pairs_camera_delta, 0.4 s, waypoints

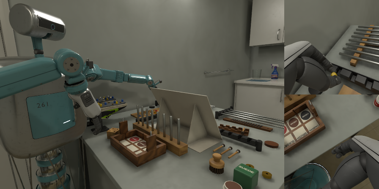R -199 85 579, -40 55 73, 70 70 -14, 96, tips 15 -12 123, 21 106 124, 4 106 125. L 161 27 1481, 45 88 15, -3 19 -98, 0, tips 15 -39 124, 16 -62 125, 7 -44 65. Base. Camera 416, -4 -98 -18

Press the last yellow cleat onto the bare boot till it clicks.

R: position x=+0 y=+0 z=+0 thumb thumb_x=+0 thumb_y=+0 thumb_z=+0 index index_x=+0 index_y=+0 index_z=+0 | L: position x=-8 y=-51 z=-15 rotation rx=+2.2 ry=+7.1 rz=+16.0 grip=+1 thumb thumb_x=+1 thumb_y=-7 thumb_z=-2 index index_x=+1 index_y=+5 index_z=-1 middle middle_x=+0 middle_y=+0 middle_z=+0 | base forward=+0 left=+0 turn_left=+0.0
